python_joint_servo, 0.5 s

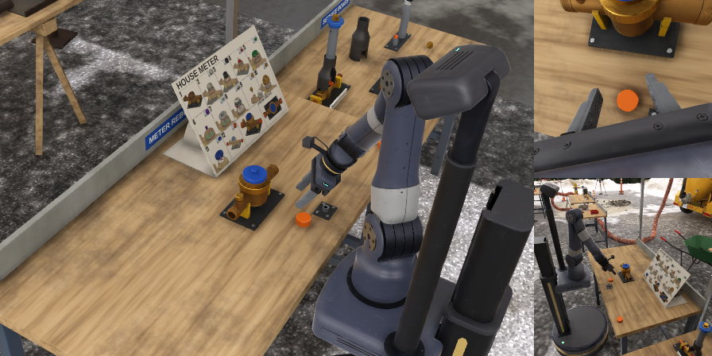R joints 43 16 127 53 37 -113, 347 -122 92, 47 22 -85, 43 -90 1, 60. Torso joints 506. Base. Camera -198 1167 1314, 34 -68 -64, -87 -49 6
arm.servo_j([0.758, 0.280, 2.215, 0.931, 0.649, -1.969])
arm.gripper.move(0.060)
torso.move(0.506)
base.move(0.000, 0.000, 0.000)

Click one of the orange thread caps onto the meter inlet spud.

arm.servo_j([0.851, 0.433, 2.251, 1.139, 0.659, -2.380])
